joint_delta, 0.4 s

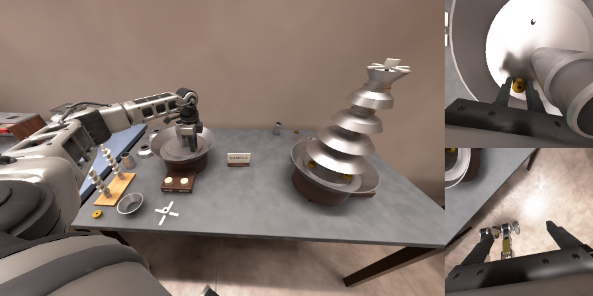R joints 128 66 -111 109 -71 98 -138, 388 -309 307, 0 0 -100, 0 -100 0, 110. L joints 73 62 -73 79 -98 90 132, 485 416 133, 0 0 -100, 89 45 0, 29. Torso joints 354. Base. Head 31 38. Camera 114 45 520, 67 41 -61, 52 -85 0

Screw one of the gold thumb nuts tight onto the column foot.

L497500504501497501580500
